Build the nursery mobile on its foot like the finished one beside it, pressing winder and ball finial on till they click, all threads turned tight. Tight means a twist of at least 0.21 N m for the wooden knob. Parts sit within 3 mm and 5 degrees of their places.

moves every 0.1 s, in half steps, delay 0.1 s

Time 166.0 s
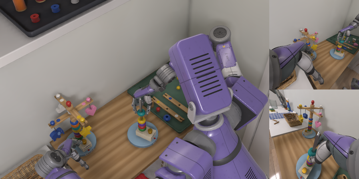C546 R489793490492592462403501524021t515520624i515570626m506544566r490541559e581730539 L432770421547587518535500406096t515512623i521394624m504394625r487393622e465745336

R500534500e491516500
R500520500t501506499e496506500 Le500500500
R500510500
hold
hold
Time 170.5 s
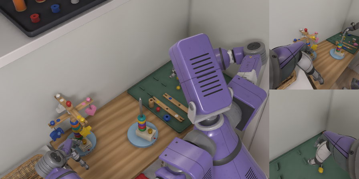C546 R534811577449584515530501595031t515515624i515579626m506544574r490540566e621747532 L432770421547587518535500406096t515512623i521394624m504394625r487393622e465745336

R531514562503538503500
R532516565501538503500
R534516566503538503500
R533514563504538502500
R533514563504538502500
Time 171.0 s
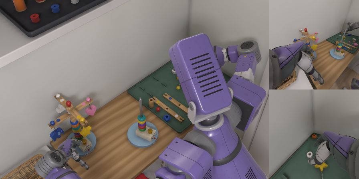C546 R542814592454583532558501581031t515515624i515579626m506544574r490540566e615748535 L432770421547587518535500406096t515512623i521394624m504394625r487393622e465745336

R531514562504538502500
R531516562504538502500e451504515
R530514564504538502500e445502515
R530514564504538502500
R530514560504538502500
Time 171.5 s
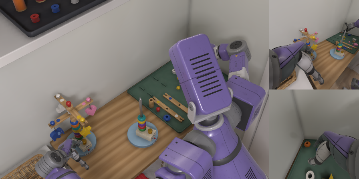C546 R552819612468581550584500554031t515515624i515579626m506544574r490540566e604749539 L432770421547587517535500406096t515512623i521394624m504394625r487393622e465745336

R526514553504532502500
R520510544502526501500
R515508531502518501500
R508504517503510499500
R505500509
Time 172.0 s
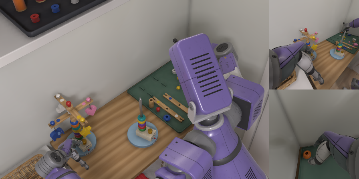C546 R559822624481579558595501530031t515515624i515579626m506544574r490540566e591753541 L432770421547587518535500406096t515512623i521394624m504394625r487393622e465745336

R503500503500502500500
hold
hold
hold
R493512521t500501500
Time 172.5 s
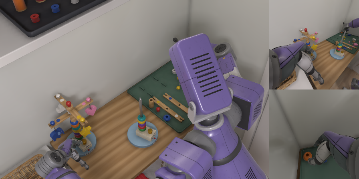C546 R560822626483579559596500527031t515515624i515579626m506544574r490540566e589754541 L432770421547587518535500406096t515512623i521394624m504394625r487393622e465745336

R488526541
R485538537
R491542525501500498500
R497534512
R498522504
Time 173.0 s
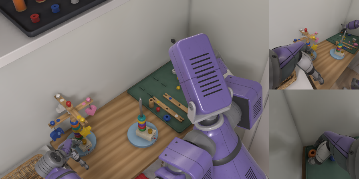C546 R558830633483579559596500527031t515515624i515579626m506544574r490540566e577762539 L432770421547587518535500406096t515512623i521394624m504394625r487393622e465745336

R500510500
R498506499
hold
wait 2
Rt500505500i500494500
hold
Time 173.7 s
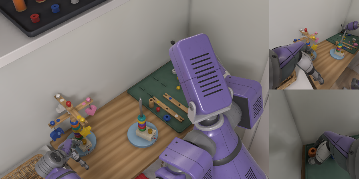C546 R558832633483579559596500527030t515515624i515579626m506544574r490540566e574765538 L432770421547587518535500406096t515512623i521394624m504394625r487393622e465745336

Ri500494500
Rt500504500i500494500
Rt500504500i500494500
Rt499500500i500496500
Rt499504499i500495498m500500499
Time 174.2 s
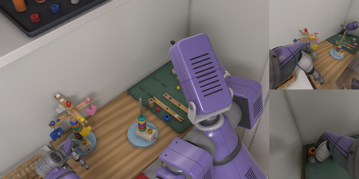C546 R558832633484579559596500527021t516520625i515571626m506544574r490540566e574765538 L432770421547587518535500406096t515512623i521394624m504394625r487393622e465745336

Rt500509498i501491497m500500497r500500497
Rt501513497i501489497
Rm500500497r500500497
R500486500t501512498m500500497r500500497
R500460500i501489498m500500497
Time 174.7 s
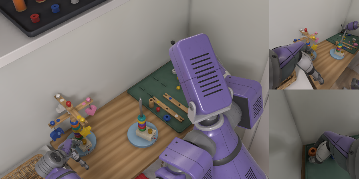C546 R558832633483579559596500527020t515521624i515569625m506544571r490540563e574765538 L432770421547587518535500406096t515512623i521394624m504394625r487393622e465745336

R494440489500494500500m500500497r500500497e547442517
R486436467500484500500
R480440447498474499500m500500497r500501497
R472444435500466500500
R466450425499462502500m500500497r500501498
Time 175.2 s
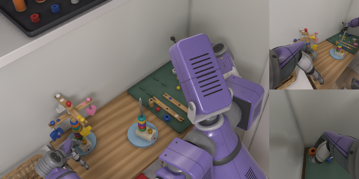C546 R555820629479579558594499534020t515521624i515569625m506544567r490540559e589752541 L432770421547587518535500406096t515512623i521394624m504394625r487393622e465745336

R463452420499460502500
R463454422500460500500m500501498r500501498
R463452422500460500500
R462452424498460499500
R462452424498460499500
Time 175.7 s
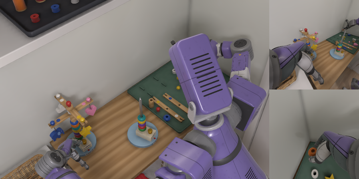C546 R545806607459579546575499566020t515521624i515569625m506545563r490542556e610746537 L432770421547587518535500406096t515512623i521394624m504394625r487393622e465745336

R461454421500460500500
R464454425499460502500
R464454425499460502500
R464454425500460500500
R462452424500460500500
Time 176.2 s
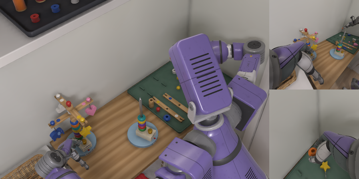C546 R534793586446579529547500588020t515521624i515569625m506545563r490542556e621746532 L432770421547587518535500406096t515512623i521394624m504394625r487393622e465745336

R461454426498462499500
R461452426498460499500
R461452426499460502500
R462452424499460502500
R462452424500460500500
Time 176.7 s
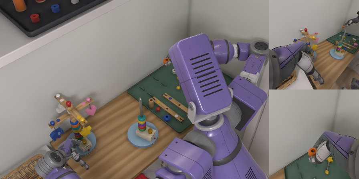C546 R525782567440579510516500599020t515521624i515569625m506545563r490542556e625745530 L432770421547587518535500406096t515512623i521394624m504394625r487393622e465745336

R461454426500460500500
R461454426498462499500e488484508
R458452422497460501500e483476508 Le498496499
R457452424499460502500
R460458423500460500500
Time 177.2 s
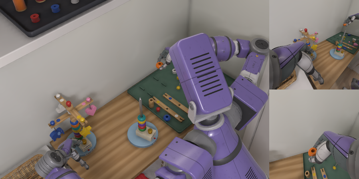C546 R515769546440579489481500598020t515521624i515569625m506545563r490542556e623741531 L432770421547587518535500406096t515512623i521394624m504394625r487393622e465745336

R461460421500462500500
R460464418500462500500e464472512 Le500502500
R457474415498460499500e459468512
R457482411497460501500e453470512
R457490404499462502500
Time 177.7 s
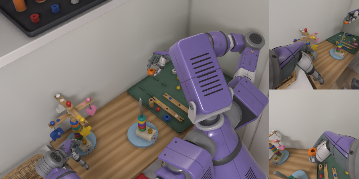C546 R503758522449579466444500583020t515521624i515569625m506545563r490542556e614734535 L432770421547587517535500406096t515512623i521394624m504394625r487393622e465745337

R457498404499464502500
R462510413500468500500
R469514427500476500500
R475514438500480500500e454486506
R482512452497484501500e464488502
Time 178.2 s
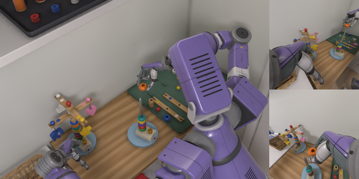C546 R493758500461579453423500564020t515521624i515569625m506545563r490542556e599729538 L432770421547587518535500406096t515512623i521394624m504394625r487393622e465746337

R489510471
R494508484500496500500
R497502492
hold
R500500500
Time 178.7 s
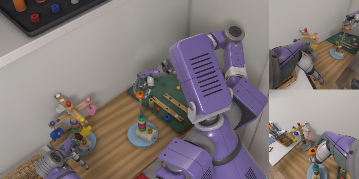C546 R490761490465579449417500556020t515521624i515569625m506545563r490542556e593727538 L432770421547587518535500406096t515512623i521394624m504394625r487393622e465746337

hold
hold
R500514500501500498500
R499528497503500497500
R499536497
R500542500
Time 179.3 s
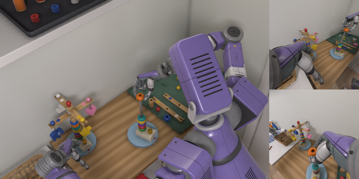C546 R490764490466580450417500556020t515521624i515569625m506545563r490542556e592728539 L432770421547587518535500406096t515512623i521394624m504394625r487393622e465746337

R502564501
R500584500
R500590500t500511498r500501500e490542507
R500588500e489540504
R501572498
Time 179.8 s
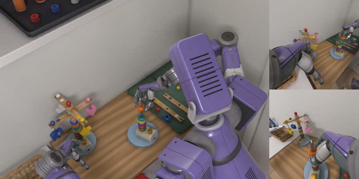C546 R490784490466580450417500556020t515522624i515569625m506545563r490543556e590736540 L432770421547587518535500406096t515512623i521394624m504394625r487393622e465746337

R500558500
R502540501
R500522500
R500510500
R500504500
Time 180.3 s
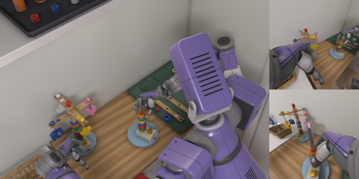C546 R490795490466580450417500556020t515522624i515569625m506545563r490543556e589744541 L432770421547587518535500406096t515512623i521394624m504394625r487393622e465745336

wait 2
Rt500506499i501494499
Rt499500500i500499500
Rt500499500i500501500
Rt500498500i500502500
Rt500498500i500502500
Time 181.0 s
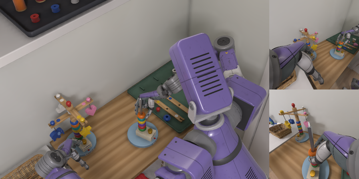C546 R490796490466580450417500556023t514520624i515571626m506545563r490543556e589744541 L432770421547587518535500406096t515512623i521394624m504394625r487393622e465745336

Rt500497500i500502500
Rt500492500i500509500m500499504r500498504
Rt500494500m500500506r500497506
Rm500500506r500498507
Rm500500506r500499506
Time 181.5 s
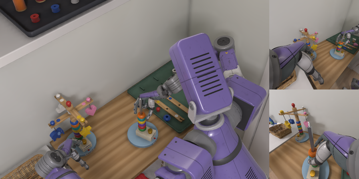C546 R490796490466580451417500556034t514513624i515580626m506544568r490541560e588744541 L432770421547587518535500406096t515512623i521394624m504394625r487393622e465745336

Rt501500500m500499505r500500504
hold
R507490510m500500502r500500501
R517474525r500500501
R537482541503502497500
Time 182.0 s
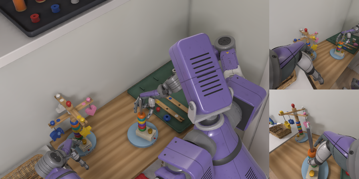C546 R491794492466580451418500557034t515513624i515581626m506543574r490540565e590744541 L432770421547587518535500406096t515512623i521394624m504394625r487393622e465745336

R559512550507506494500
R573542557510508493500
R576560556510510492500
R574568551510510492500
R573572548510512492500
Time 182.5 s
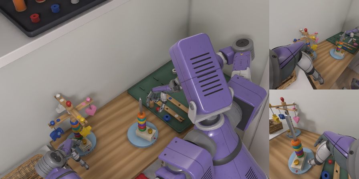C546 R505800504467584457421500561034t515513624i515581626m506544574r490540566e609745537 L432770421547587518535500406096t515512623i521394624m504394625r487393622e465745336

R567566545510510492500
R562560543510510492500
R552550536508508493500
R542540528505506494500
R530528520504504495500
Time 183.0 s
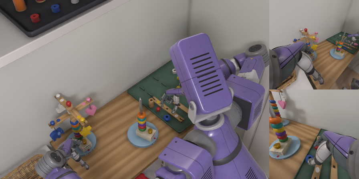C546 R523818516471590468427500568034t515513624i515581626m506544574r490540566e625749530 L432770421547587518535500406096t515512623i521394624m504394625r487393622e465745336

R518518513503504497500
R509510509
R503504503
hold
R500502500
hold
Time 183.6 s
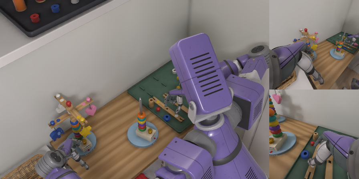C546 R527821519471591471428500570034t515513624i515581626m506544574r490540566e628749528 L432770421547587518535500406096t515512623i521394624m504394625r487393622e465745336

R500500500
hold
hold
R490508489
R478518477501500498500
R474528471
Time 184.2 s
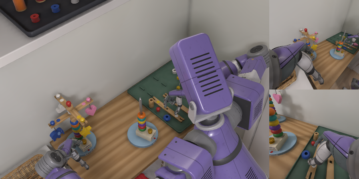C546 R526822518472591471428500570034t515513624i515581626m506544574r490540566e626750529 L432770421547587518535500406096t515512623i521394624m504394625r487393622e465745336

R474532475
R485534485
R494530493
R499524497
R500514500
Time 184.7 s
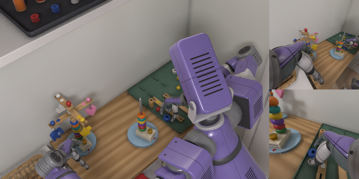C546 R521831513472592471428500570034t515513624i515581626m506544574r490540566e617754534 L432770421547587518535500406096t515512623i521394624m504394625r487393622e465745336

R500506500
hold
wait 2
Rt500505500i501495500
hold
Rt500505500i500495500
